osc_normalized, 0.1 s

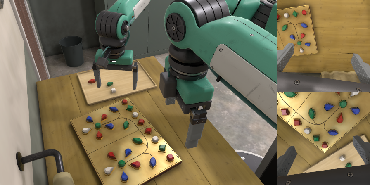R 627 -185 978, 0 0 -100, 95 -31 0, 110. L 537 128 1115, 0 0 -100, 0 100 0, 110. Camera 692 427 1465, -17 -74 -65, -97 22 0

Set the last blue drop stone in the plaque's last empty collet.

done
